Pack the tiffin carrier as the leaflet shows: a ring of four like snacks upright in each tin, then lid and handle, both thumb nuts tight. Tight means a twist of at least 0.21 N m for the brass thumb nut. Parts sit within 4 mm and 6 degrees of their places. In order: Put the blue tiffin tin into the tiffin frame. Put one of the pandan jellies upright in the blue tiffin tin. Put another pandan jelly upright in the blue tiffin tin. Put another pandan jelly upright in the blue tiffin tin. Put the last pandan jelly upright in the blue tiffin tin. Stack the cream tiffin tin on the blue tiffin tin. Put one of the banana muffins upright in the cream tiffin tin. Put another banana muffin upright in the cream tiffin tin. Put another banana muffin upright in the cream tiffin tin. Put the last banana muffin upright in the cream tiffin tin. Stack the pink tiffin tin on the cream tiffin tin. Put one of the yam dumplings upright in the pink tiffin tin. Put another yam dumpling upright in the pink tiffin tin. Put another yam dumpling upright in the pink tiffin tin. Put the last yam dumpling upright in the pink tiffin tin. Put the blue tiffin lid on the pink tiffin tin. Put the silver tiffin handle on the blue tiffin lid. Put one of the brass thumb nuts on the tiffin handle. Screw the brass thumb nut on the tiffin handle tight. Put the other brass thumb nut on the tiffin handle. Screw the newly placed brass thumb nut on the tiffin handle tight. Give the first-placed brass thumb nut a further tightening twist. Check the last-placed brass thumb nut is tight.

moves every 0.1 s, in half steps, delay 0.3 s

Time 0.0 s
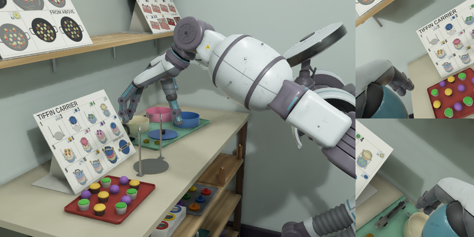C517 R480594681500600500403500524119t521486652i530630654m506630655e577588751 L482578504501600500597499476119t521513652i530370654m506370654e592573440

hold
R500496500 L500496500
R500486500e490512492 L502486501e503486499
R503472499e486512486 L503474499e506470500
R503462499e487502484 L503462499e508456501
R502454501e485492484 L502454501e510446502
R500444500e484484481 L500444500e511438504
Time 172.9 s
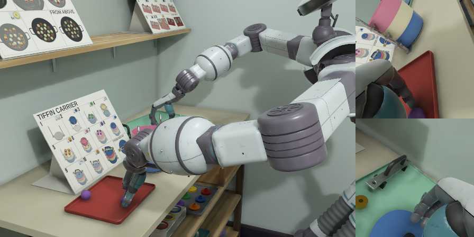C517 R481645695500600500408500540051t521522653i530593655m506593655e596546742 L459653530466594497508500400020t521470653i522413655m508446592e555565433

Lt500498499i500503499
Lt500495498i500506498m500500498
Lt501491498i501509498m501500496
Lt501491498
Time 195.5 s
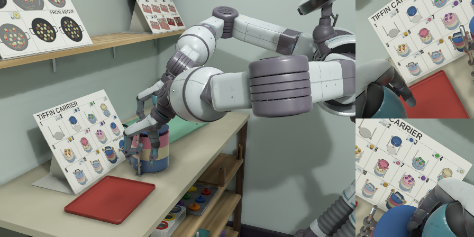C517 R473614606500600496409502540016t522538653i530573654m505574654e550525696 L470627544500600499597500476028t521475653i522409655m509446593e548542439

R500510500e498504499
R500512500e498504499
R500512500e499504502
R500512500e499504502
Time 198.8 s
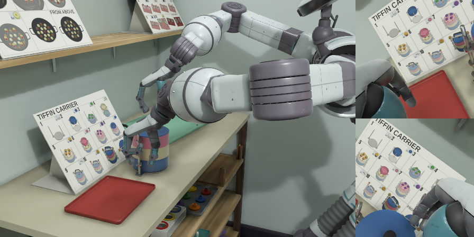C517 R477601617500600497402501519040t521528653i530588655m506588655e562521710 L470626543500600499597500476028t521475653i522409655m509446593e549543438

R511548602501460498500e579542568
R491546603498462499500e564542552
R469548599498462499500e540538535
R446544593500462500500e513538516
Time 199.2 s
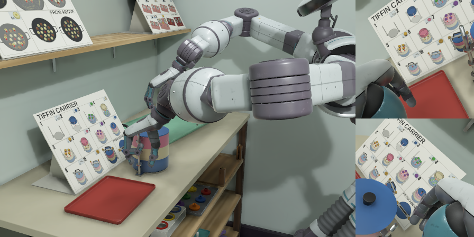C517 R483608638501600498400501491040t521528653i530588655m506588655e581528730 L470627544500600499597500476028t521475653i522409655m509446593e549543438

R429540580502460501500e485538499
R416534571502460501500
R408530562501462503500
R402528555499462502500
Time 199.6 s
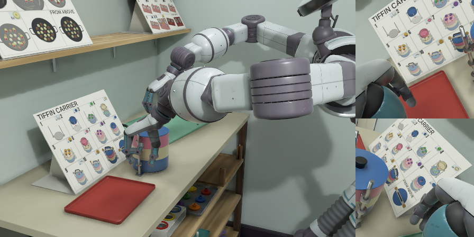C517 R478618659502600498407501463040t521528653i530588655m506588655e590536737 L470626544499600499597500476028t521475653i522409655m509446593e549543438

R401528552501462503500e425562450
R401526548501462503500
R406522544503462503500
R419528540504466501500
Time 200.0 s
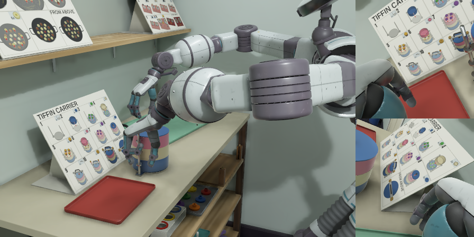C517 R459624672502600499421501438040t521528653i530588655m506588655e580548733 L470626544500600499597500476028t521475653i522409655m509446593e549543438

R434524533504474501500
R461522519502486501500
R486520510502494501500
hold
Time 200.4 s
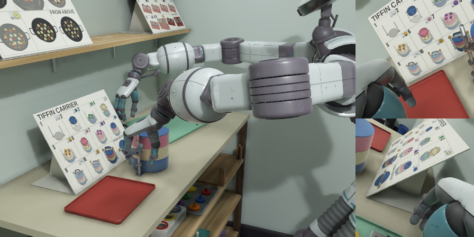C517 R442629681501600499438500421040t521528653i530588655m506588655e562561717 L470627544500600499597500476028t521475653i522409655m509446593e548542439

hold
R500500500
R498502499502500501500
R498506499
